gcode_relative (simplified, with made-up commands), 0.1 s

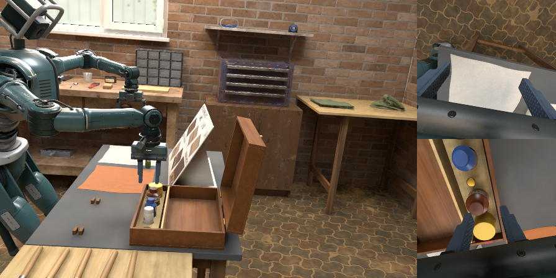R 523 -388 916, 0 -1 -100, -99 11 -1, 42. L 427 335 955, 1 0 -100, 99 -11 1, 110. Base. Camera 521 -1559 1404, 15 95 -28, 99 -14 7

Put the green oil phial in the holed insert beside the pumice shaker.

T1 G91 G1 X-0.2 Y22.5 Z-0.2 A0.0 B0.0 C0.0 S45.1
